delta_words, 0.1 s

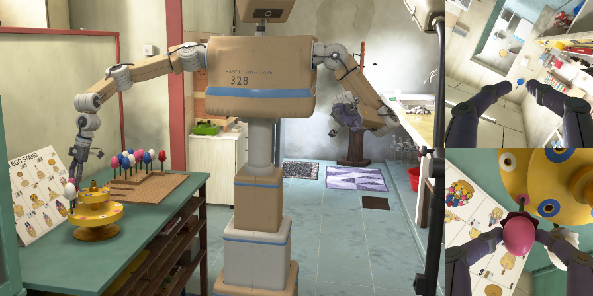R -554 504 1600, -28 95 -11, 51 5 -86, 33, tips 0 -25 146, 0 25 146. L 342 224 1216, -20 14 -97, 85 52 -10, 16, tips 0 16 146, 0 -16 147. Base. Camera 691, 0 23 97, 100 1 0

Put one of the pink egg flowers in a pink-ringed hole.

R near 1 close 15t500506498i500492498 Lt500500500i500500500 B500500500
